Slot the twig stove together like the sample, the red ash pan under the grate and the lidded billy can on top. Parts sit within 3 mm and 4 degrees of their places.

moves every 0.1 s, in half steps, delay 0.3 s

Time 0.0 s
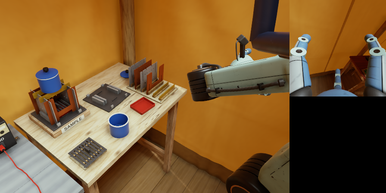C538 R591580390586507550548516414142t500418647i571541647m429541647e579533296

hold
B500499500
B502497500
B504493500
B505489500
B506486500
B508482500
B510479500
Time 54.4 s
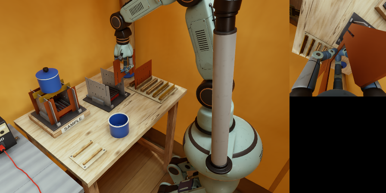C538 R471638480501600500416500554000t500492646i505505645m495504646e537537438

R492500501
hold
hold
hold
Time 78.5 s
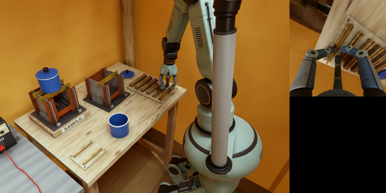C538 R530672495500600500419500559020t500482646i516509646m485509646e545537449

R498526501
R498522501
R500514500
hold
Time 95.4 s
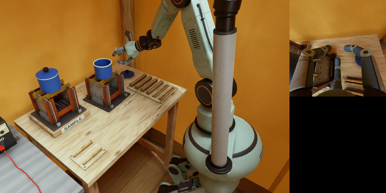C538 R460642525421553530561566544038t500473646i524514646m476513647e537542456

R515534535478526515500
R515534535478526515500
R514536533478526515500
R514538531478526515500
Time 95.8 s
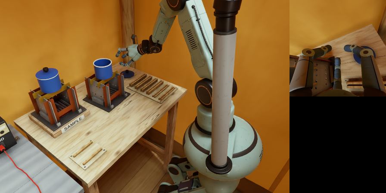C538 R463649533422551536560578519038t500473646i524514646m476513647e535547463

R514544531478526515500
R512548532478524515500
R510550526483518511500
R509548518489512504500
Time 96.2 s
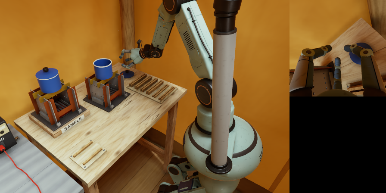C538 R467657541424550542552585493038t500473646i524514646m476513647e532553471

R505530509494506502500
R501510504
hold
hold
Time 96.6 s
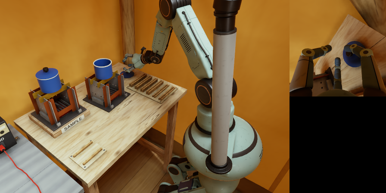C538 R469669547427550546543586473038t500473646i524514646m476513647e530561479

R498516501
R498532501
R498534501
R499528503
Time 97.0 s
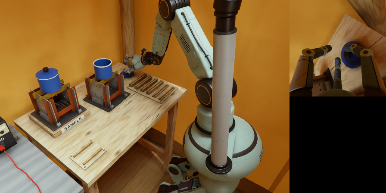C538 R469670547427550546542587473038t500473646i524514646m476513647e530561479

R500516500
hold
hold
hold
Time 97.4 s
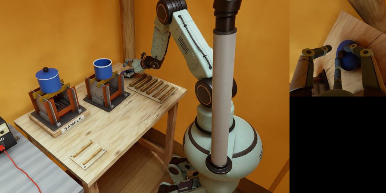C538 R469676547427550546542587473038t500473646i524514646m476513647e528566483

Ri492495501m509495500
hold
Ri491495500m509495500
hold
Ri491496498m507497499
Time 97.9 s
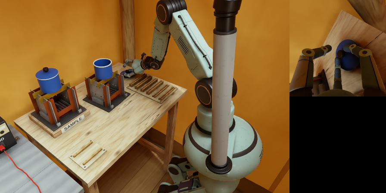C538 R469677547427550546542587473030t500473646i519511647m482510647e527566483

Ri488494496m510496497
Ri485494494m513495495
Ri483494492m515496493
Ri482497491m517498492
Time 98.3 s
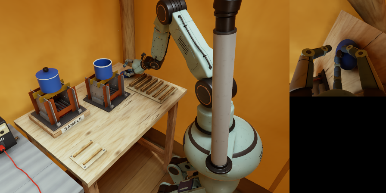C538 R469677547427550546542587473027t500473646i517508648m483508648e527566483

Ri482499492m518500492
hold
hold
R499470498
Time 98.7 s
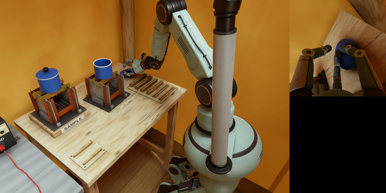C538 R469677547427550546542587473024t500473646i515506647m483506648e527566483

R499438496
R494416485
R490408472
R485408461
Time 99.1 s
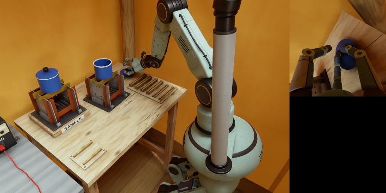C538 R468672547426550546542587473025t500473646i515507647m483508648e528565482

R483414453
R479416448
R477420444
R475424439500494500500
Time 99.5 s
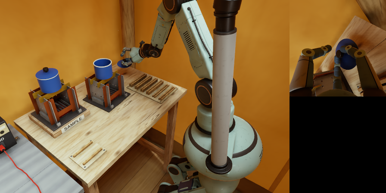C538 R466652540427550546542587473025t500473646i515507647m484508648e533551468

R474428437500490500500
R474430435500488500500
R472432429498486501500
R470438426498484501500
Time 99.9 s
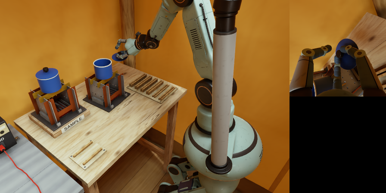C538 R460633525425550543543587475025t500473646i515507647m483508648e540538448

R469440424500484500500
R469446422500486500500
R467456418500486500500
R467480416500486500500
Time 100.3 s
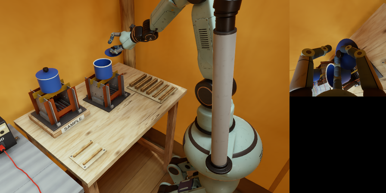C538 R455620511421550536545587479025t500473646i515507647m484508648e546534438

R469502422500488500500
R480524448498492501500
R491536476498494501500
R497526493
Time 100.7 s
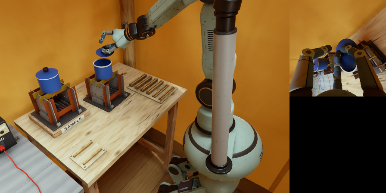C538 R448613492418550528547587484025t500473646i515507647m484508648e553531429

R499510498
hold
hold
R500504500496500500500
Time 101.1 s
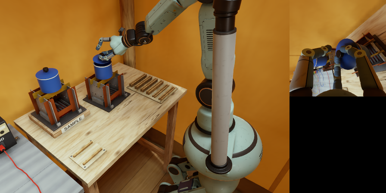C538 R446618487417550525548587485025t500473646i515507647m484508648e552531430

R500508500491500499500
R500508500490500502500
R500510500490500502500
R501518502492500501500
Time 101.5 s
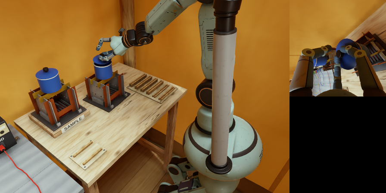C538 R446619487417551523548586482025t500473646i515507647m484508648e551532430

R500522500
R500516500
hold
hold
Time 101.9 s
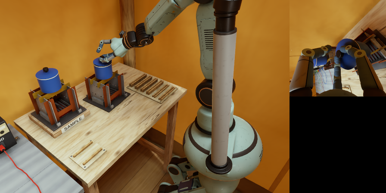C538 R446622487417552520547585477025t500473646i515506647m484508648e549532432

hold
R500508500
R500514500
R500516500
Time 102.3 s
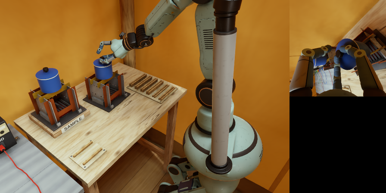C538 R446623487417551521547585477025t500473646i515505647m484507647e548532432

R500516500
R500514500
R500512500i498508501m505505500
Ri497515501m508510500
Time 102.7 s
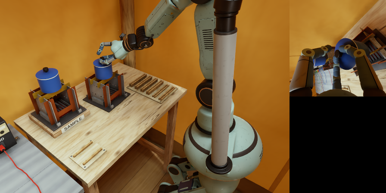C538 R446625487416551521547586477023t500473646i515502646m483504646e547533433

Ri498515502m510511500
Ri499516502m512510499
Ri498515502m513509498
Ri499509502m509505498
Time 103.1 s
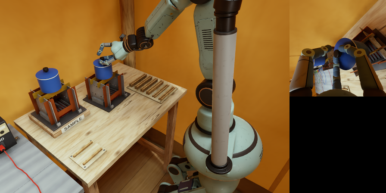C538 R446625487416551521546586478025t500473646i516503646m483506647e547533433

Ri499502500m502501499
Rt500499500i500501500m498500500
Rt500496500i502503500m496503500
Rt500496500i504505501m496505501
Rt500499500m497505501
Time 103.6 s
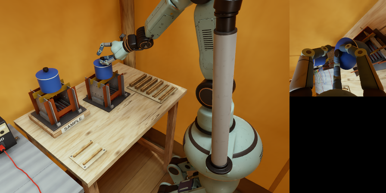C538 R446625487416551521547586478025t500473646i518502646m484505647e547533433

Rt500503500i504506502m497506501
R500500500t500504500i504507502m497506501
R500482500i505508502m497507501
R504460500m497507501
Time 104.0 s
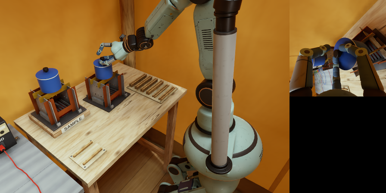C538 R446626487417551521547585477029t500471646i519501645m481504646e547533434

R521440494i505506501m495505500
R544438488i502504500
R570452482t500499500i500503500m498502499
R583470477i499502500m500501500
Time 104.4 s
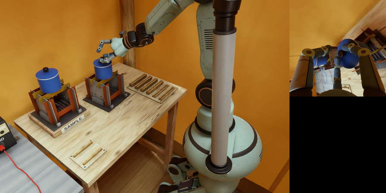C538 R447620487417552520547585477034t500474646i523508647m478511647e550532431

R575480478i499502500m501500500
R556486483m501500500
R527494492
hold
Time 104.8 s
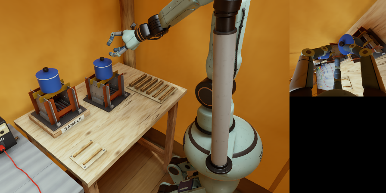C538 R463610483417551521547585477039t500473646i524512647m475514647e563530419

R498500501
hold
hold
hold
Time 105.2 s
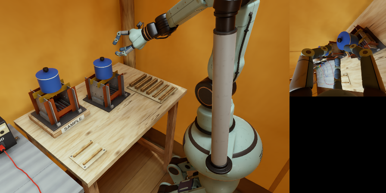C538 R468609481417552520547585477038t500473646i523513647m476514647e568530412

hold
hold
hold
hold
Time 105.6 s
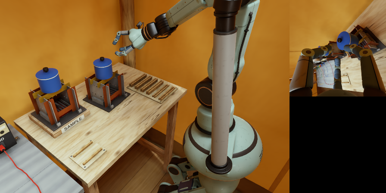C538 R468609481417552520547585477038t500473646i523513647m476514647e568530412

hold
hold
hold
hold
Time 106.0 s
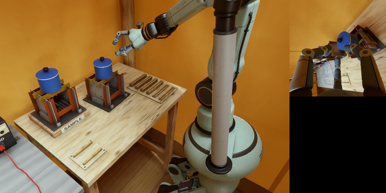C538 R468609481417552520547585477038t500473646i523513647m476514647e568530412

done
